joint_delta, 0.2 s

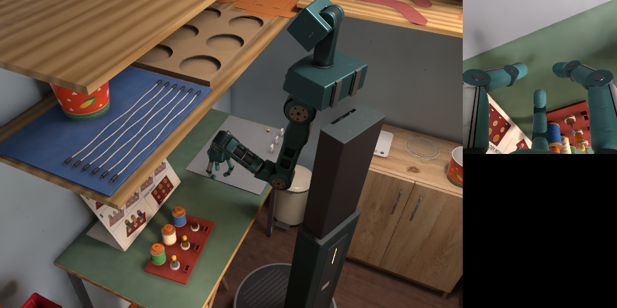R joints -29 1 121 -32 -96 -134, 386 108 986, 0 1 -100, -89 46 1, 39, tips 0 -28 152, 24 14 152, -24 14 152. Torso joints 818. Base. Camera -610 916 2223, 56 -50 -66, -66 -75 1

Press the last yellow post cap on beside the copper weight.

R602498493530544445501t500500500i500500500m500500500 B500500500
